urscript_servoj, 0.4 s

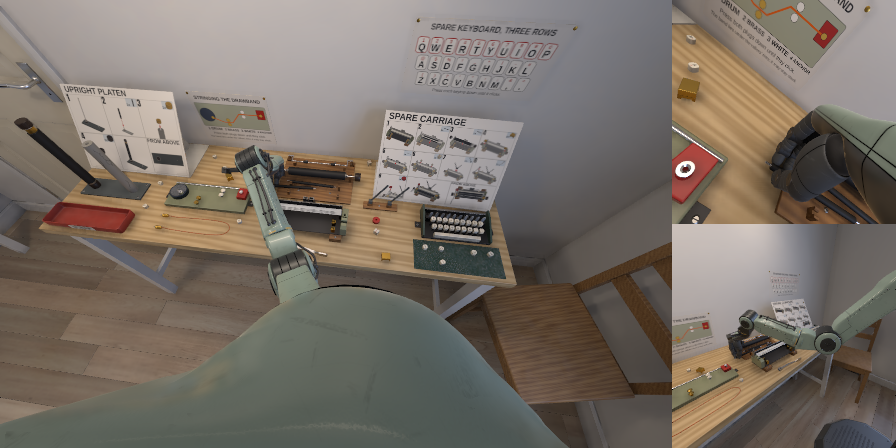R joints -32 35 71 -18 -74 30, 712 343 24, 0 0 -100, 100 4 0, 5, tips 20 44 148, 30 67 150, 8 67 149, -14 50 69. Torso joints 571. Base. Camera 99 10 758, 54 8 -84, 15 -99 0
servoj([-0.5589, 0.6100, 1.2452, -0.3165, -1.2927, 0.5181])
rq_move(245)
set_thumb([0.020, 0.044, 0.148])
set_index([0.030, 0.067, 0.150])
set_middle([0.008, 0.067, 0.149])
set_ring([-0.014, 0.050, 0.069])
set_torso([0.571])
set_base([0.000, 0.000, 0.0000])

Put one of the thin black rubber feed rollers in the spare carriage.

servoj([-0.5637, 0.5894, 1.3695, -0.3222, -1.3680, 0.4935])
rq_move(255)
set_thumb([0.022, 0.060, 0.143])
set_index([0.029, 0.059, 0.146])
set_middle([0.007, 0.060, 0.146])
set_ring([-0.014, 0.051, 0.067])
set_base([0.000, 0.000, 0.0001])
